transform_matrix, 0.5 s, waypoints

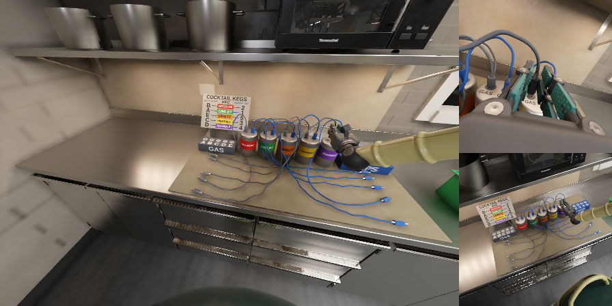R 855 -408 252, 99 -10 -3, -10 -100 2, 18. Base. Camera 137 10 603, 80 10 -60, 13 -99 0
matrix: 0.033 -0.096 0.995 0.855 0.013 -0.995 -0.097 -0.408 0.999 0.016 -0.032 0.252; gripper: 0.018
base: 0.000 0.000 0.000

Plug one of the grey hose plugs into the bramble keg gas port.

matrix: -0.001 -0.072 0.997 0.900 -0.020 -0.997 -0.072 -0.422 1.000 -0.020 0.000 0.225; gripper: 0.000
